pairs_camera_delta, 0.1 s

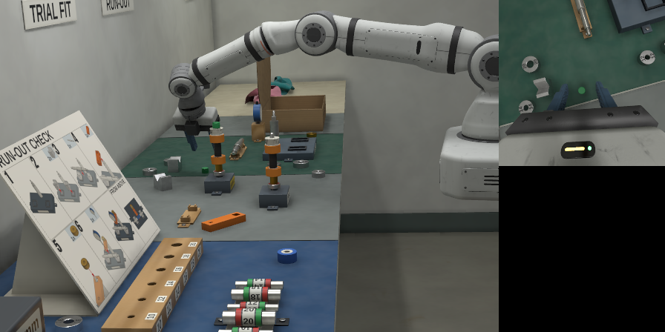R -120 -54 2126, 20 72 67, 95 4 -32, 53. Camera 514, -5 -97 -23

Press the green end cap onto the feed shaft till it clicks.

position x=+0 y=+6 z=+1 rotation rx=+0.0 ry=-0.2 rz=+0.1
